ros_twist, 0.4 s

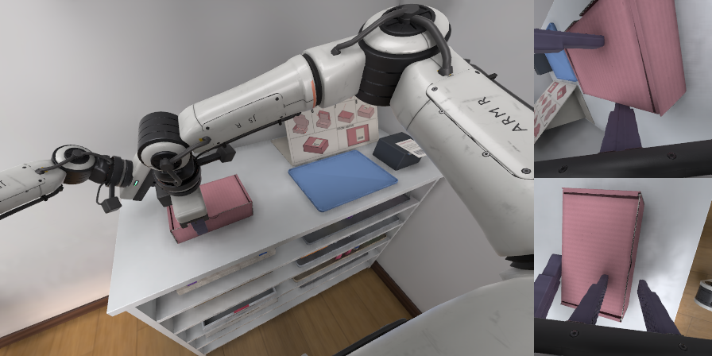R 475 12 61, 26 2 -97, -96 -5 -26, 50. L 610 8 48, 15 -76 -63, 10 64 -76, 0. Base. Head -22 42. Camera 147 -31 451, 69 -28 -67, -37 -93 0

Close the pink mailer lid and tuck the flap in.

right_twist: {linear: {x: 0.001, y: -0.005, z: 0.065}, angular: {x: 0.00, y: 0.00, z: 0.00}}
right_gripper: {position: 0.050}
left_twist: {linear: {x: 0.000, y: 0.000, z: 0.000}, angular: {x: 0.00, y: 0.00, z: 0.00}}
left_gripper: {position: 0.000}
cmd_vel: {linear: {x: 0.000, y: 0.000}, angular: {z: 0.000}}
head: {pan: 0.00, tilt: 0.00}
